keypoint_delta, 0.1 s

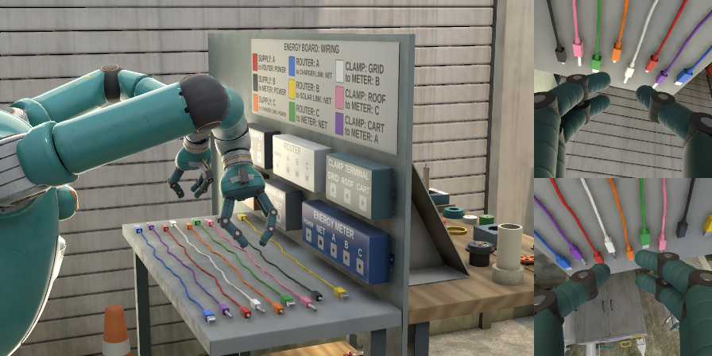R -31 398 1423, 19 85 -49, 97 -10 22, 22, tips 0 -20 145, 12 19 147, -12 19 147. L -201 397 1863, -19 85 50, -87 9 -49, 22, tips 0 20 145, 12 -19 147, -12 -19 147. Base. Camera 510, 0 19 98, 100 1 0

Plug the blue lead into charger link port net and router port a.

R497501497497500498506498500t500500500i500500500m500500500 L496500499497500500504498504t500500500i500499500m500499500 B500500500
